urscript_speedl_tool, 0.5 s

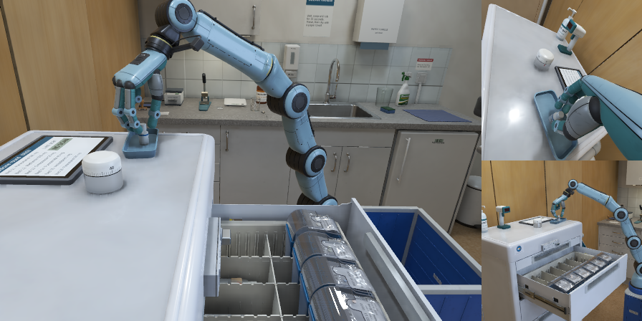R -216 228 749, 1 100 0, -65 0 -76, 24, tips 18 35 148, 29 77 149, 7 77 149, -12 49 69, -26 48 63. Camera 1515, 1 39 92, 100 -3 0

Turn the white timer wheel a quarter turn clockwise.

speedl(in_tool([0.052, 0.068, -0.068, -0.12, 0.51, 0.09]), a=5)
rq_move(114)
set_thumb([0.000, -0.035, 0.000])
set_index([0.000, 0.034, 0.000])
set_middle([0.002, 0.032, 0.000])
set_ring([-0.001, 0.001, 0.013])
set_little([0.001, -0.001, 0.009])
